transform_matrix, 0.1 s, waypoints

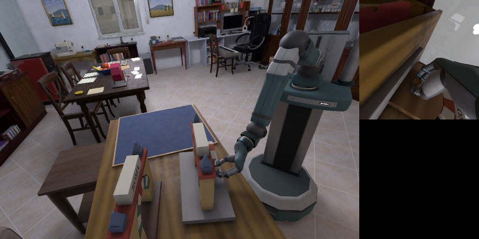R 747 -193 61, 59 -75 -31, 78 62 0, 13, tips 15 33 124, 24 63 126, 6 59 124. Base. Camera 1178 2 589, -66 -53 -53, -58 81 -9
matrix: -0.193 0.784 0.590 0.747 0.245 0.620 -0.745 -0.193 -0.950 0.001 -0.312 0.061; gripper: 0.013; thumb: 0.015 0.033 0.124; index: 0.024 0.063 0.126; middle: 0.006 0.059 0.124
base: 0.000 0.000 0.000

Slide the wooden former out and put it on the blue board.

matrix: -0.190 0.793 0.578 0.747 0.243 0.609 -0.755 -0.193 -0.951 -0.003 -0.308 0.061; gripper: 0.000; thumb: 0.015 0.035 0.124; index: 0.024 0.062 0.126; middle: 0.006 0.057 0.123
